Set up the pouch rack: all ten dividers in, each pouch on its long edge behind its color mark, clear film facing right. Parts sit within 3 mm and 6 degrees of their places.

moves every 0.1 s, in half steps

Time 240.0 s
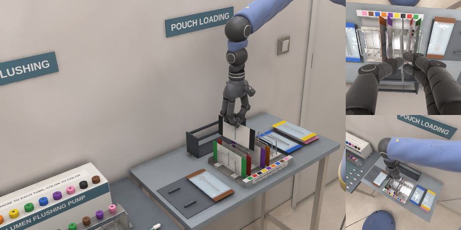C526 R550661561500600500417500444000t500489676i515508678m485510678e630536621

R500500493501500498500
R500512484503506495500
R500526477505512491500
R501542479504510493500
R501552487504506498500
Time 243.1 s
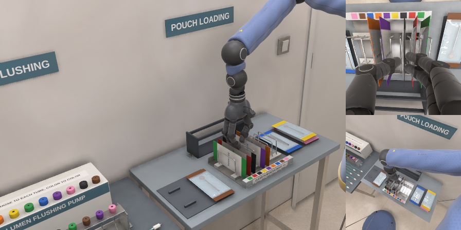C526 R553680559504600503415505448012t500481677i515516678m485516678e622547620

R538472530498478499500t500475500i500526500m500526500e559476519
R552486542498468499500t500473500i500528500m500528500e576488524
R561496550497458501500t500474500i500527500m500527500e590496525
R561498550497448501500e590496521
R558498551497440501500e592498517
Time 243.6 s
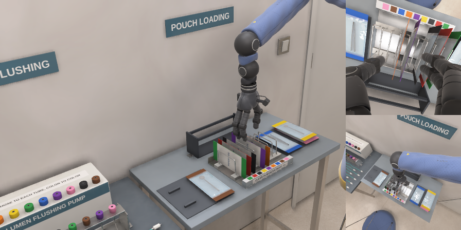C526 R566676570503600502436504424087t500444677i515554678m485554678e641543625

R558498548497434501500e591500515
R558496548497432501500e591500512
R558496548497430501500e594500509
R559498549497430501500e596502506
R561498550498430499500
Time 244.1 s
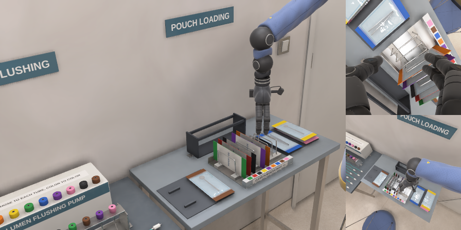C526 R582676584501600501492501400093t500441677i515557678m485557678e666542627

R558496551499430502500e599522501
R558498548499430502500e605538499
R559498549499430502500
R559498549499432502500
R558496551500432500500
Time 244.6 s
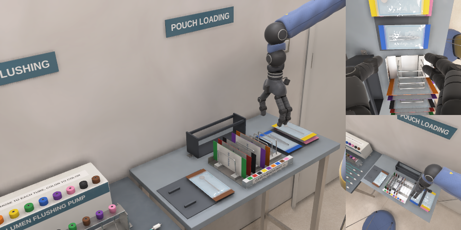C526 R597676597500600500553500415093t500441677i515557678m485557678e692548626

R558496548500434500500
R558498548500434500500e582508483
R559498549502434501500e577508480
R557498550502434501500
R558502548500434500500
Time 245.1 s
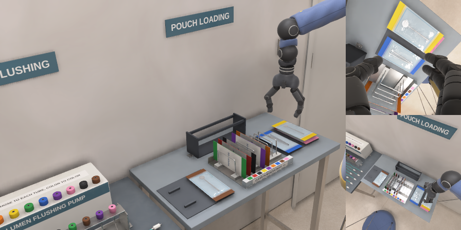C526 R613676611499600500592500460093t500441677i515557678m485557678e713550621

R556512547501432498500e565536480
R552522545503432499500e558538481
R542536534502434501500e541524485
R530544525502436501500e518516492
R516548512502440501500e505522499
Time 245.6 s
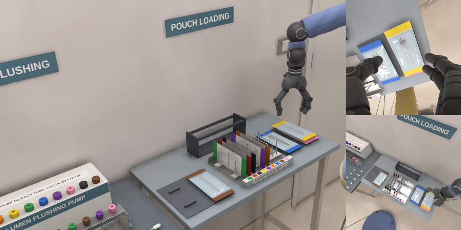C526 R625684622500600500598500520093t500441677i515557678m485557678e725557617

R508546502500446500500e496524502
R504538498500454500500e498520503
R501530498502464501500e496516502
R502520497502474501500e502514501
R500512496502482501500
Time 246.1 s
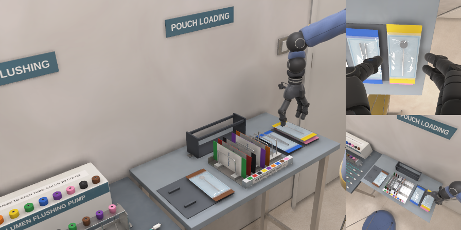C526 R626695623500600500583500555093t500441677i515557678m485557678e724561618

R499504497
hold
R499496497500500500500
hold
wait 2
R505508491500502500500
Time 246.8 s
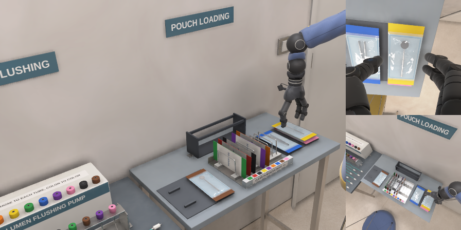C526 R626695623500600500581500558093t500441677i515557678m485557678e723562618

R509520485501504498500
R510526483
R508524486503502499500
R505524491
R503522495500502500500
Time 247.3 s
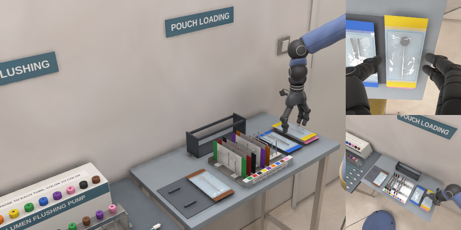C526 R628702620501600501582499557093t500441677i515557678m485557678e722564618

R502520497
R500516496
R500510496
hold
hold
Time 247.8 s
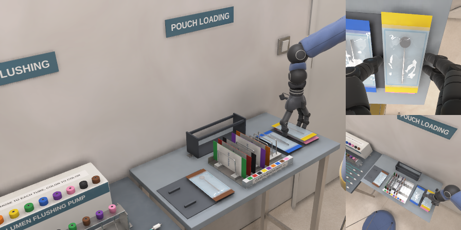C526 R628706620501600501583499556093t500441677i515557678m485557678e721565619

Rt500504500i500496500m500496500
Rt500505500i500495500m500495500
Rm500495500
Rt500499500i500500499m500499500
Rt500502500i500498500m500498500
Rt500503500
Rt500504500i500497500m500497500
Rt500504500
Rm500497500
Ri500497500m500497500
Rt500504500
R501494498m500497500
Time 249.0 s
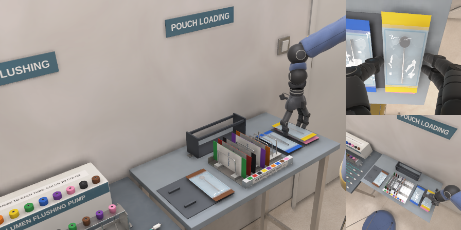C526 R628706620501600501583499556085t500446677i515553678m485553678e721565619

R501486498
R499472497
R499454497
R499436497
R499414497
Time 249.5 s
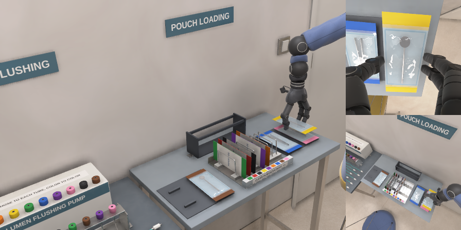C526 R628696620501600501583499556084t500446677i515553678m485553678e725563617

R495400497
R470402499501500498500
R441420498i500496500m500496500
R412454499501500494500e401470537
R393484499502500492500e370472543
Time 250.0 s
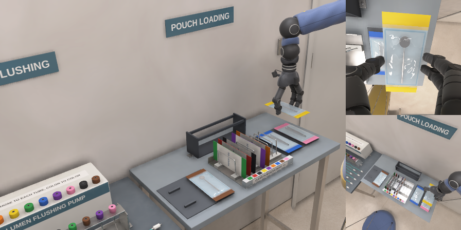C526 R615677620502600502583497556083t500446677i515552678m485552678e718558620

R383496501e364476538
R387498498505500496500
R390494498505498496500
R390496498505498496500t500504500
R389496499504500498500
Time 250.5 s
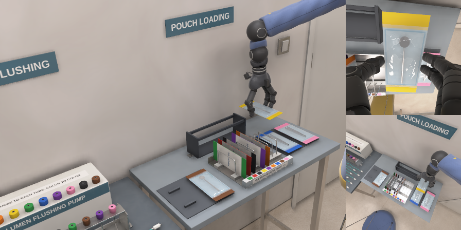C526 R585677621507600505582491556082t500447677i515551678m485551678e682553628

R389498499504500498500e372478501
R396502499504500498500e371468494
R408506499504500498500e391484491
R441516498e430504493
R476526497
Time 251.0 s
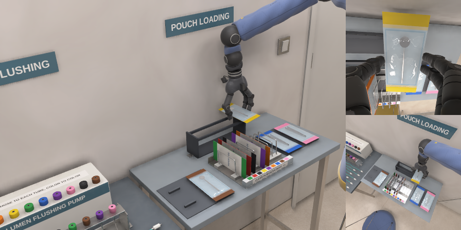C526 R563681622510599506582488556082t500447677i515551678m485551678e653549627

R498518499
hold
hold
R499496495
hold
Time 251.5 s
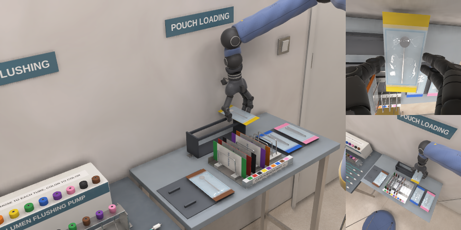C526 R562682622509599506582489556081t500447677i515551678m485551678e652550627

hold
R501506498
R501516498
R501520498
R501516498i500498500
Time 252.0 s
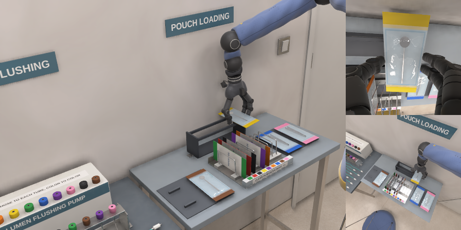C526 R563686622510599506582489556081t500447677i515551678m485551678e651552627

R499508497t500501500i500499500m500499500
R499502497t500499500i500501500m500501500
Rt500497500i500502500m500502500
Rt500496500i500504500m500504500
Rt500495500i500505500m500505500
R502496497501498498500t500495500i500506500m500506500
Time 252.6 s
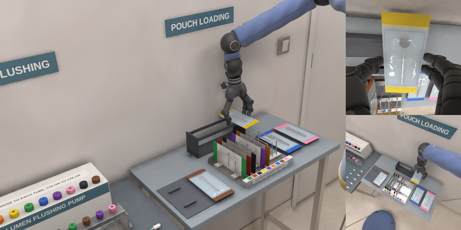C526 R562687622509599506582489556089t500443677i515555678m485554678e651553627

Rt500496500i500505500m500505500
hold
hold
R499496497499500502500i500499500m500499500
R501496498496500507500i500499500m500499500
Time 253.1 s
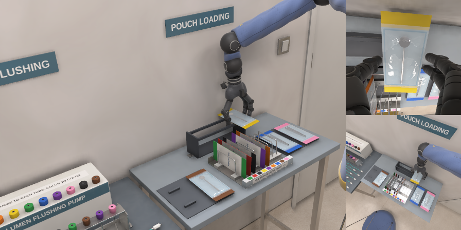C526 R562687622509599506582489557097t500440677i515559678m485559678e650553627

R503494499493502512500t500503500i500496500m500497500
R509490501487502518500i500498500m500498500
R511486502483500525500i500497500m500497500
R513484505481500528500t500503500i500496500m500495500
R512484507481500528500i500495500
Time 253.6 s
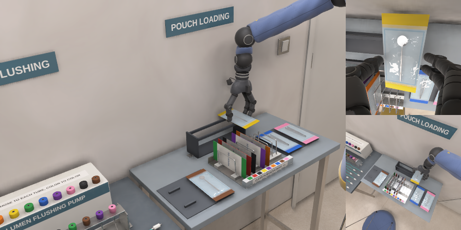C526 R564685623490599494582512556089t500443677i515554678m485554678e670556629

R513488505481500528500t500503500i500495500m500495500
R513490505481500528500t500506500i500495500m500495500
R513492505479500527500t500504500i500495500m500495500
R513492505478500529500t500507500i500495500m500495500
R514494508480500530500i500495500m500495500
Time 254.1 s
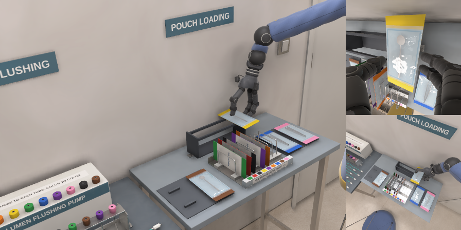C526 R567683625467591477575541552075t500450677i515547678m485548678e694561627

R517498507481500528500t500505500i500495500m500495500e568520487
R517498507481502528500t500505500i500495500m500495500
R515498506481502528500t500505500i500495500m500495500
R515500506482500527500t500505500i500495500m500495500
R512498507483500525500t500505500i500495500m500495500
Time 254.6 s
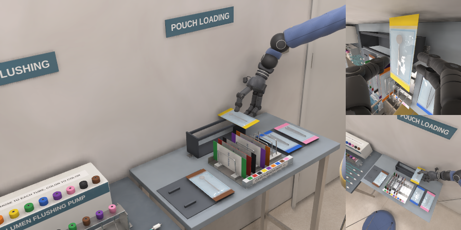C526 R570683627447576463563565543061t500457677i515540678m485541678e709567623

R513502505487500518500t500506500i500495500m500495500
R511502502492500514500t500506500i500495500m500495500
R504498500t500504499i500497499m500497499
Ri500498500m500497500
hold
Ri500499500m500499500
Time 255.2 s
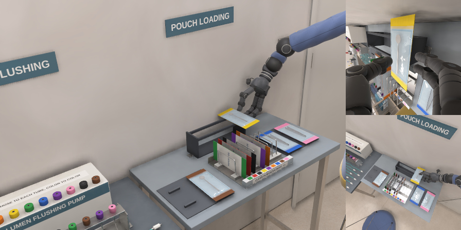C526 R571683628441570459557572540049t500464676i515535678m485535678e714569621

R501498498499500502500t500504500i500496500m500496500
R504502500491500511500i500495500m500495500
R509506505485500521500t500504500i500495500m500495500
R510510506481500528500t500504500i500495500m500495500
R509510505480502530500t500508500i500495500m500495500
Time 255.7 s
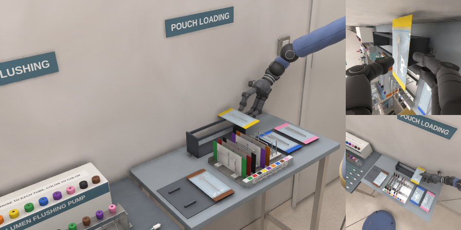C526 R572684629433558453547582533039t500468676i515530678m485529678e716573620

R506512501480502530500t500504500i500495500m500495500
R505510499479500532500t500507500i500492500m500495500
R502508497480500530500i500495500m500495500
R500508496479502527500t500508500i500495500m500495500
R498506496482502526500t500504500i500495500m500495500
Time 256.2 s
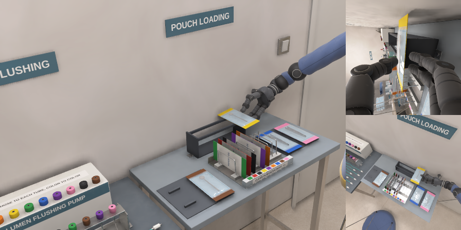C526 R573687629422530445525595517022t500478676i515522678m485522678e716584619

R499504495484502523500t500504500i500495500m500495500
R499502495488502516500t500504500i500495500m500495500
R500500496494500510500t500501500i500499500m500499500
R501496498497500505500t500504499i500497499m500497499
Rt500504500i500495500m500495500
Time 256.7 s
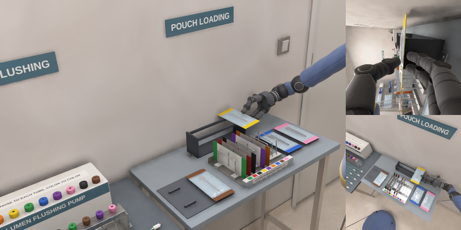C526 R573688629419515443512599508012t500483676i515516678m485517678e714594617

R499496497
Rt500503501
Rt500499500i500495500m500495500
Rt500498500i500495500m500495500
Ri500495500m500495500
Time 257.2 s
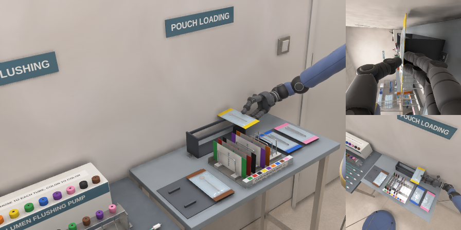C526 R573688629419514444512599508003t500485676i515510678m485510678e714594617

Rt500504499i500499499m500499499
Rt500508498i500499498m500499498
Ri500499498m500499498
Ri500496498m500496498
R499494497
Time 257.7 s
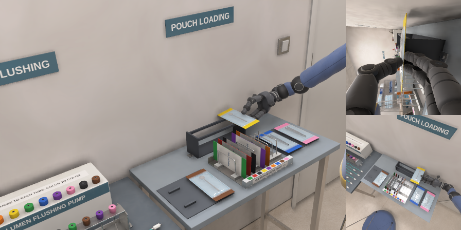C526 R573688629419514444512599508000t500488676i515510678m485510678e714594617

R500480496505500496500
R501462491506500490500
R501448487504502481500
R501446482501504475500
R499442478492508467500
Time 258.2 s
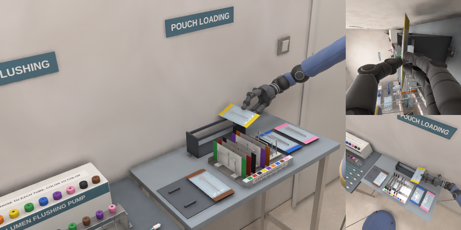C526 R573679627420525446524597510000t500488676i515509677m485509677e720583617

R497442473482512459500
R495442465477514452500
R492442458475518448500
R490442450473524447500
R489446444473530444500
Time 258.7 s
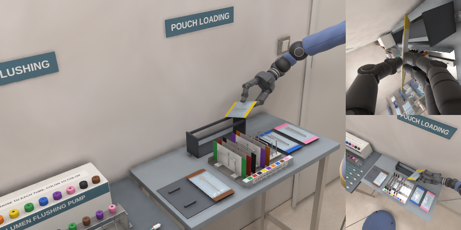C526 R571666618427546450560578483000t500488676i515509677m485509677e728572615

R486448438472534441500e498472503
R484452433470538440500
R482456429470544440500
R482462424472548441500
R481468426475550444500
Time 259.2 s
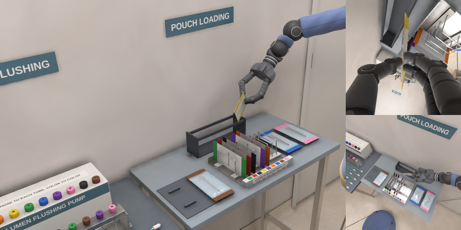C526 R567655601440569460575530441000t500488676i515509677m485509677e725567617

R480474428476552446500e438486526
R479480429480556448500e429482525
R481484430482556452500
R481490433485558454500
R480494435487560455500
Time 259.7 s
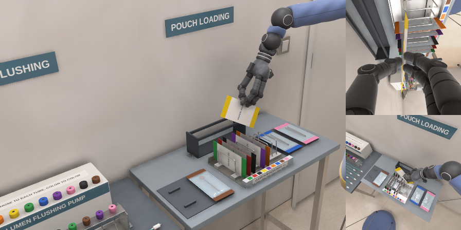C526 R563651584457586472539489409000t500488676i515509677m485509677e706564624

R481498438491562457500
R481502442494564459500
R483504446495566462500
R484510449496566463500e378478509
R487514455500566465500
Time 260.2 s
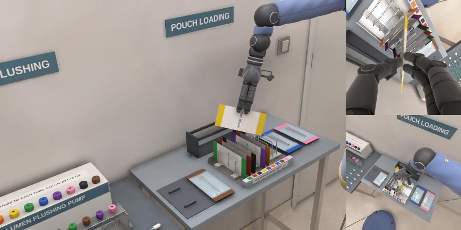C526 R559653571476596484476479405000t500488676i515509677m485509677e676560629

R485516463504564470500e378446495
R489520468505560473500e384422487
R493516477507554476500e397414481
R494516483508550479500e407422477
R495516488507546483500e421444476
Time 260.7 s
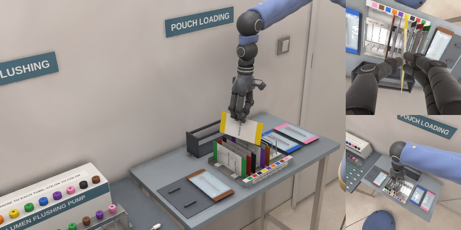C526 R556659564494600496428493430000t500488676i515509677m485509677e646542625

R497512493507536488500
R500508496504520493500
hold
hold
hold
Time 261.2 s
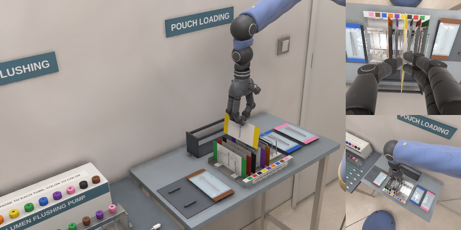C526 R556661564500600500417500444000t500488676i515509677m485509677e638539623

R499510486509500489500e445482483
R500524477516500481500e392462459
R495540476516500481500e394480460
R499552486510502487500e432518478
R506554494e466536491
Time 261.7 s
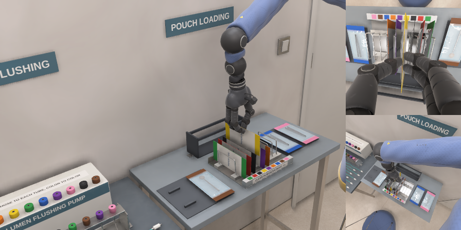C526 R555669561512599508418514445000t500488676i515509677m485509677e618535617

R509550501503500499500t500505497i500497499m500497499
R508544502
R505532499
R500518496
hold
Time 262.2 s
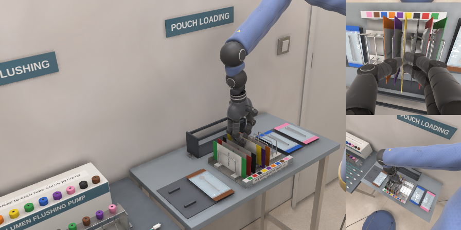C526 R557680561512599509418515445000t500488675i515509677m485509677e615543617

hold
hold
hold
hold
R502504497499500502500
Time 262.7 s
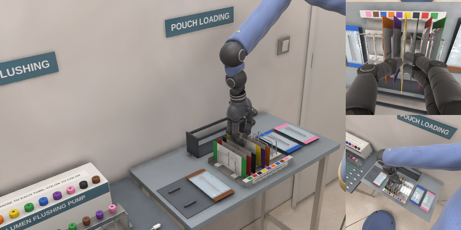C526 R557680561512599509418515445000t500488675i515509677m485509677e615543617

R504510498496500502500
R504512500
R504508500497500501500
R501504498
Rt500504499i500498499m500498499
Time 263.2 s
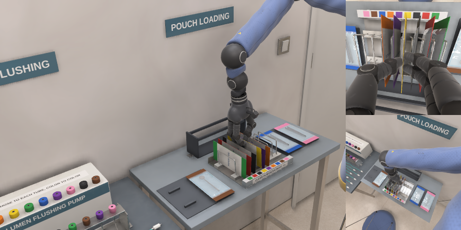C526 R557683562511599507418513445000t500488675i515509677m485509677e618545618

Rt500501500i500499500m500499500
Rt500499500i500501500m500501500
Rt500498500i500502500m500502500
hold
hold
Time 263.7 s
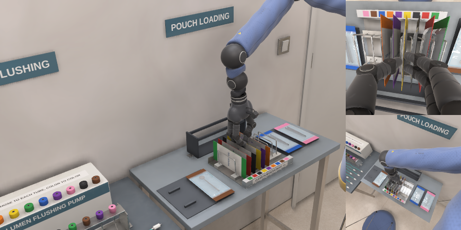C526 R557683562511599507418513445002t500486676i515511678m485511678e618545618

Ri500503500m500502500
Rm500503500
Rt500499501
hold
R502498497
hold
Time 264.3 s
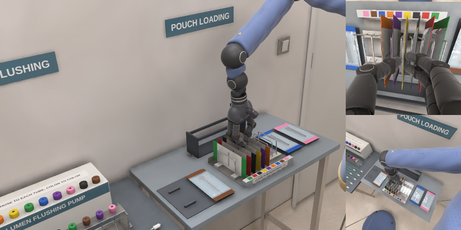C526 R557683562511599507418513445006t500485677i515513678m485514678e618545618

hold
R499490497
R499482497t500495500i500505501m500504501
R503470499499496502500t500487500i500513501m500513501
R510464503499488502500t500479500i500521500m500521500
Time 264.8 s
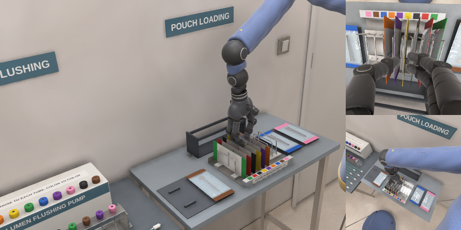C526 R558679562510599507419512443021t500477677i515521678m485521678e620543619

R523470516497478501500t500475500i500526500m500526500e543476514
R535482530496470500500t500473500i500528500m500527500e557482518
R543492537494460499500t500476500i500525500m500525500
R544498535493450500500
R541496536493442500500
